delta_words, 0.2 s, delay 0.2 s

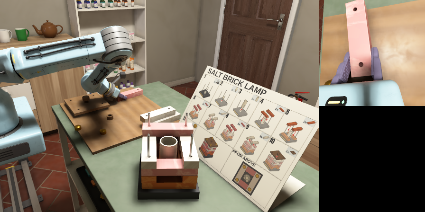R -164 515 1085, 61 62 49, 63 -1 -77, 40. Base. Camera 544, 1 46 89, 100 -2 0

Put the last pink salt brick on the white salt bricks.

R right 6 up 29 near 6 tipaway 0 close 10 B500500500
